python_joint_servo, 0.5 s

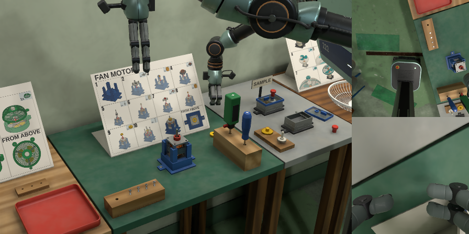R joints -27 65 71 81 -56 -110, 271 -631 65, 2 7 -100, 7 99 8, 35, tips 0 -27 130, 12 25 131, -12 25 130. L joints 94 -23 22 2 -115 115, 637 -15 545, 0 -1 -100, 1 -100 1, 126, tips 0 75 145, 12 -74 147, -12 -74 147. Torso joints 909. Base. Camera 745 1022 964, -17 -85 -49, -98 18 1
right.servo_j([-0.479, 1.129, 1.240, 1.406, -0.984, -1.915])
right.gripper.move(0.035)
right.move_thumb(0.000, -0.027, 0.130)
right.move_index(0.012, 0.025, 0.131)
right.move_middle(-0.012, 0.025, 0.130)
left.servo_j([1.649, -0.408, 0.375, 0.040, -2.009, 2.007])
left.gripper.move(0.126)
left.move_thumb(0.000, 0.075, 0.145)
left.move_index(0.012, -0.074, 0.147)
left.move_middle(-0.012, -0.074, 0.147)
torso.move(0.909)
base.move(0.000, 0.000, 0.000)

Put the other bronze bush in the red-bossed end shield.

right.servo_j([-0.124, 1.065, 0.909, 1.310, -1.141, -2.455])
right.move_index(0.012, 0.026, 0.130)
right.move_middle(-0.012, 0.026, 0.130)
left.servo_j([1.648, -0.407, 0.378, 0.040, -2.010, 2.007])
